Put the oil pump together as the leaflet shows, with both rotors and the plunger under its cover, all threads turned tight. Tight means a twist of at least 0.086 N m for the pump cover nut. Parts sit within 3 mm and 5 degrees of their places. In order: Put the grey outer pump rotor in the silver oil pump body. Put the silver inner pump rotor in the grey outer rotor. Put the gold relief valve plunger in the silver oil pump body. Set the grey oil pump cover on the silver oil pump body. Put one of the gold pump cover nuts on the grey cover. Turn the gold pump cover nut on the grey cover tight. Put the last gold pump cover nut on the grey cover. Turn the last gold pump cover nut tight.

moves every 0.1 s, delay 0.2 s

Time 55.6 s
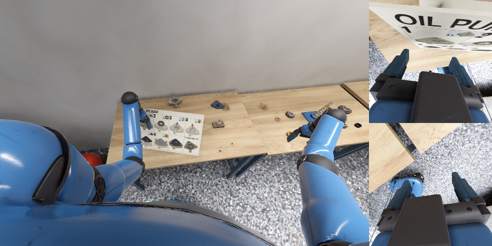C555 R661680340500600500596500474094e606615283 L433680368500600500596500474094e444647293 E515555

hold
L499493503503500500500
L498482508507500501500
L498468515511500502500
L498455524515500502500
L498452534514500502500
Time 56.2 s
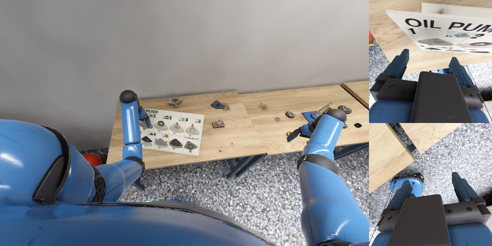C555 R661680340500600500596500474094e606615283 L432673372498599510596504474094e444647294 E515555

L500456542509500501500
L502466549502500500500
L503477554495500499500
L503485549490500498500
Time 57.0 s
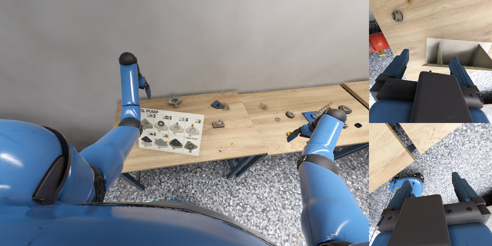C555 R661680340500600500596500474094e606615282 L434649408500600505597502474094e442618329 E515555

L502495519
L501498510
L500500503
hold
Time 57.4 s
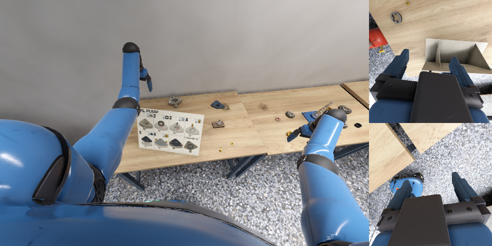C555 R661680340500600500596500474094e606615283 L435647416500600500597500474094e442604338 E515555

hold
hold
R500488500500504500500 L491499491500503500496
R500477500500509500500 L480499482500506500492
R499476499500511500500 L468507472503510500500
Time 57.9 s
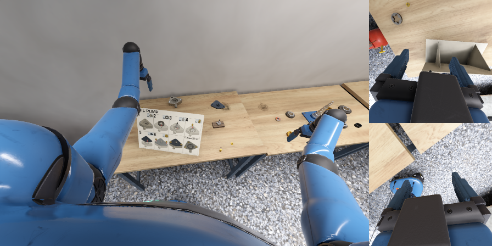C555 R661680340500600500596500473094e606615283 L434647416500600500596500473094e441606337 E515555

R499481499500511500500 L459515465506513501488
R499488499500507500500 L455522461505514502500
L456526461503513502493
L458529461499512501500
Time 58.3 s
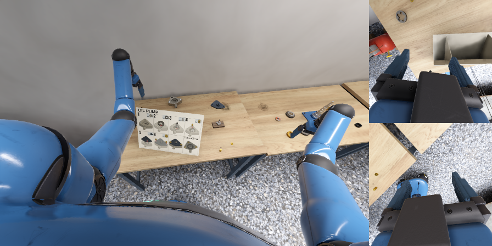C555 R661671340500600500591500458094e606615283 L419651403499600506591504458082e434623324 E515555

L459530461496511501496
L460531461495510500500
L460532461494510499500
L459532462496510499500
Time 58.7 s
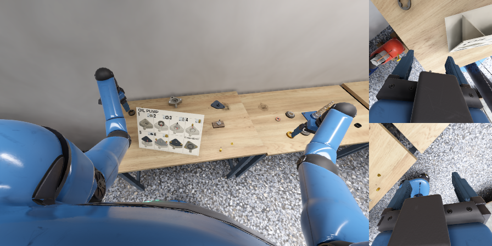C555 R661670340500600500591500458094e606615283 L400664386499600505581504442074e427634311 E515555

L458532462499510500500
L459532461500511500500
L459531462500511500500
L459531462500512501500
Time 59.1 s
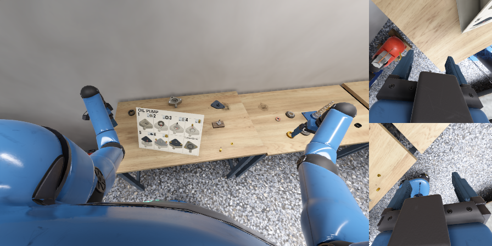C555 R661670340500600500591500458094e606615283 L380681366501600501569500428074e422639300 E515555

L459530463500513501500
L461529464499513500500
L463526467500512500500
L474523476500508501500
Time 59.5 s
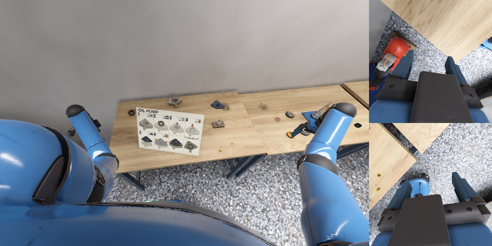C555 R661670340500600500591500458094e606615283 L364693352501600500556500417074e416641292 E515555

L485519486500505501500
L494511495
hold
hold
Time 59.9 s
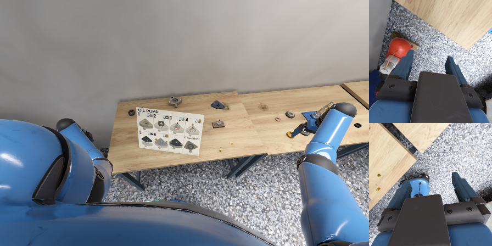C555 R661670340500600500591500458094e606615283 L354702343501600500547500412074e413641289 E515555

hold
L500500499
B502501499
B507504496
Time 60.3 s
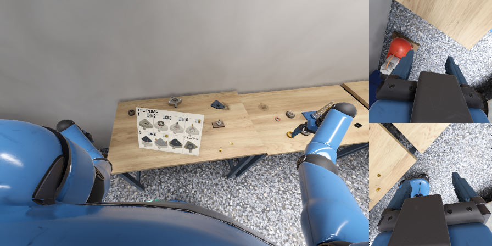C555 R661670340500600500591500458094e605615283 L354703343500600500547500412074e413641289 E515555

B512507494
B516509492
B520511490
B524513487
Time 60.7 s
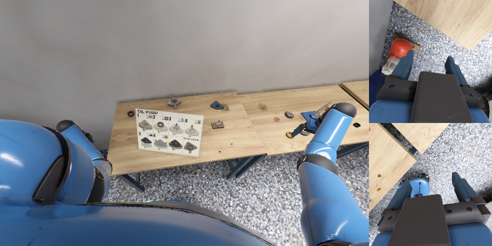C555 R661670341500600500591500458094e605616285 L354702343500600501547500412074e413641292 E515555

B527515485
B529516484
B531517483
B532517483
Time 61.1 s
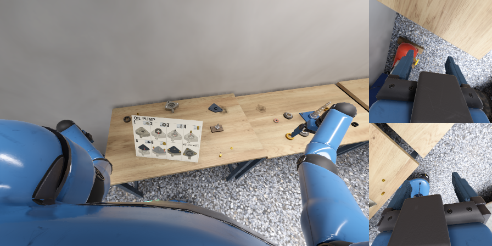C555 R661670340500600500591500458094e605616284 L354703343500600500547500412074e413641292 E515555

B534518482
B534518482
B534518482
B532518482
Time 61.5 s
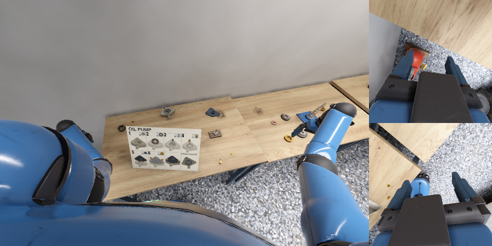C555 R661670340500600500591500458094e606616284 L354703343500600500547500412074e413641292 E515555

B531517483
L500499499 B528516485
B526514487
B522512488
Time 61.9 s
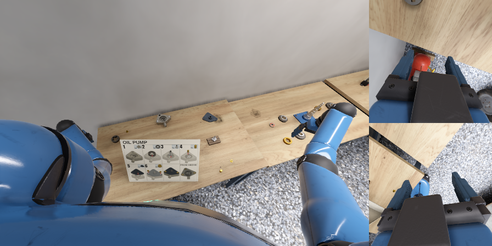C555 R661670340500600500591500458094e606615283 L354703342500600500547500412074e413641291 E515555

B519510490
B514508492
B510506494
B505503497
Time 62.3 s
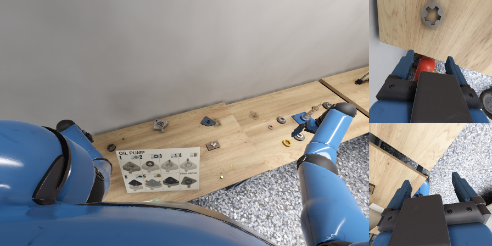C555 R661670340500600500591500458094e606615282 L354703342500600500547500412074e413641290 E515555

hold
hold
hold
hold
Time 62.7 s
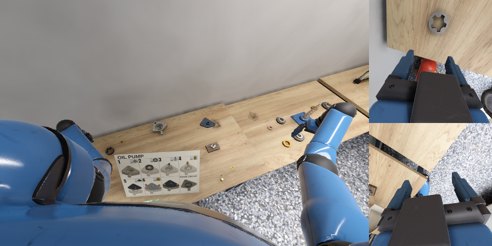C555 R661670340500600500591500458094e606615282 L354703342500600500547500412074e413641289 E515555

hold
hold
L509508504501502498500
L518517507502504497500
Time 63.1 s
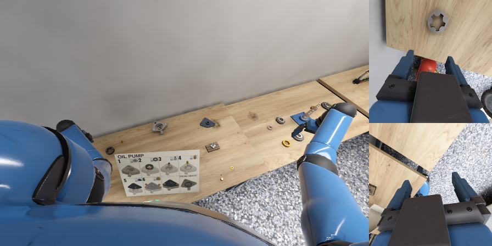C555 R661670340500600500591500458094e605615283 L354703343500600500547500412074e413641289 E515555

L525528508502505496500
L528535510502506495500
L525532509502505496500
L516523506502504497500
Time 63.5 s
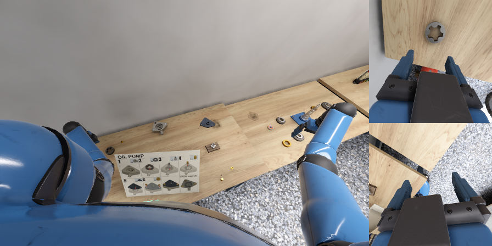C555 R661670340500600500591500458094e606615283 L363712346506600502541500409074e416642290 E515555

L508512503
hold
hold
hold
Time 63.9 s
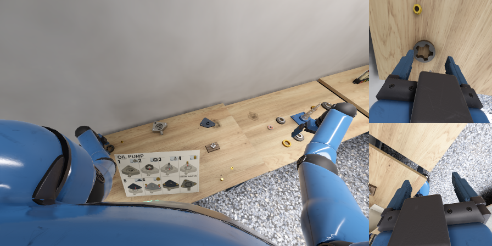C555 R661670340500600500591500458094e606615282 L369721348510599504537500407074e417642290 E515555

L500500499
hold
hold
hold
